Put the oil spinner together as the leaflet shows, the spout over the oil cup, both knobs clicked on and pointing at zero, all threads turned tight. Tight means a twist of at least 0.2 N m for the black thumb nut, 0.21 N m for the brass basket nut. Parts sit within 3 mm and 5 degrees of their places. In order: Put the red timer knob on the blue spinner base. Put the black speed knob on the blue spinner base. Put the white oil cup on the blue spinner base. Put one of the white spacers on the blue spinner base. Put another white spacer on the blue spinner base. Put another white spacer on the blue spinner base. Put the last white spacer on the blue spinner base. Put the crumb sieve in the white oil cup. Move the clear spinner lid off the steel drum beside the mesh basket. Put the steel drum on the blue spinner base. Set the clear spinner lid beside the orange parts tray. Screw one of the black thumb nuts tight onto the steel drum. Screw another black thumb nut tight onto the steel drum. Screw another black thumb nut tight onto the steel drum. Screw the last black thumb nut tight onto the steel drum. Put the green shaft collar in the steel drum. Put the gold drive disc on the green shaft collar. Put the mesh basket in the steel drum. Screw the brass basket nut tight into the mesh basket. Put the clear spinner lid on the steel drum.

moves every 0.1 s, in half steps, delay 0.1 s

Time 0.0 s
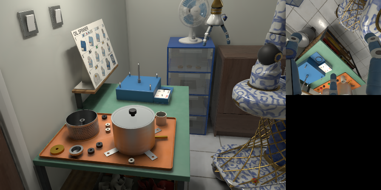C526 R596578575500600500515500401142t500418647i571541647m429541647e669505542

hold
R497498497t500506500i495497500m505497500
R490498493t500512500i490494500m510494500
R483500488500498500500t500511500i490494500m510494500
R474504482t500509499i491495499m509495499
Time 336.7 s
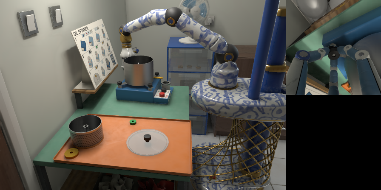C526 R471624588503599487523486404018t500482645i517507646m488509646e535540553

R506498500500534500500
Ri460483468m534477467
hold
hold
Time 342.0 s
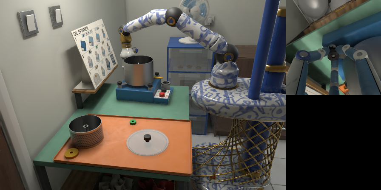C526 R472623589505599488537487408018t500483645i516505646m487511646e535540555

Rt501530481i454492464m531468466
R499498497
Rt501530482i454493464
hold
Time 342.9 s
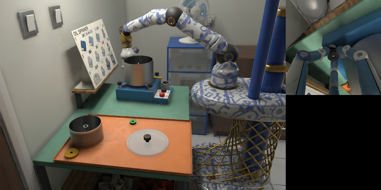C526 R472623589505599487532487406018t500483645i515506646m486511646e535540555

R499498497499512502500
R499498497499512502500
R497498497500512500500
R497498497500510500500
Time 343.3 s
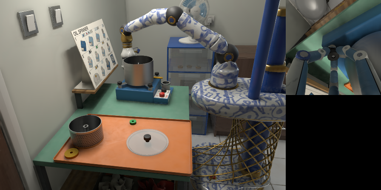C526 R472623589503599487526486404018t500483645i515506646m486511647e536539554

R497498497500510500500
R499498497498512499500t501529482i454494465m531466465
R497498497498512499500
R497498497500512500500
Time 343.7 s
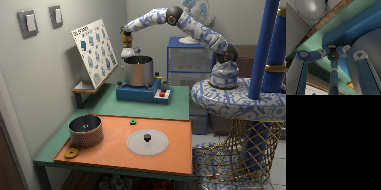C526 R472623589503599486520486403018t500483645i515506646m486511647e536539554

R499498497500512500500
R499498497500512500500
R499498497500512500500
R499498497500512500500
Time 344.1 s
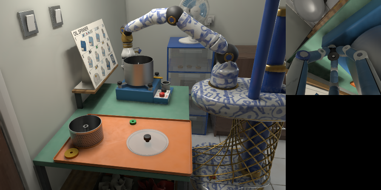C526 R472623589502599487514487402018t500483645i515507646m486511646e536539554

R499498497498512499500t501530481i454494465m531465463
R499498497498510499500t501531480i462485468
Rt501531480i463484469m530465464
hold
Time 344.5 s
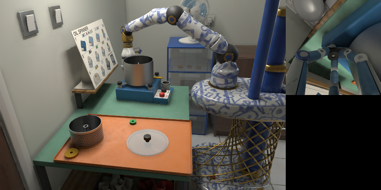C526 R472623589501599486512486402018t500482645i509515646m487511646e536538554

Ri464483469
Rt500524486i471486478m528471471
R499498497501502498500t500509496i489495494m510490494
R499498497501498498500t500499500i500501500m499500500
Rt500499500i501501500
R500500500500502500500t500499500m498500500
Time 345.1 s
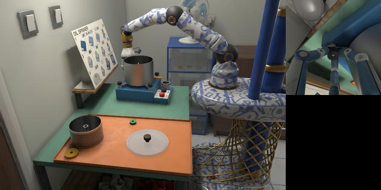C526 R472623588502599486514486402022t500480646i511515646m486512647e536539554

Rt500499499i500502499m498500499
Rt500495500i505503500m493503500
R501500498t500492501i510502500m491502500
Rt500494501i512502500m493501500
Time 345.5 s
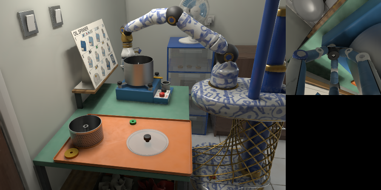C526 R472623589502599486513485402031t500475646i515515646m481514647e536539554

R501500498502496501500t500498501i511501500
R501500498502480501500t500501500i509500500
R501498498502460501500i506499500e495506496
R500498500502440501500i501499500
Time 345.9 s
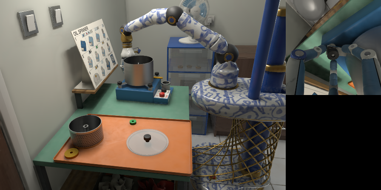C526 R472623588504599487528486405040t500473647i527515646m477514646e535540554

R498500499502426501500i497499500
R498500499500424500500i496499500
R500500500500430500500t500502500i498500500m502499500
R500500500500458500500t500505500i496499500m504497500
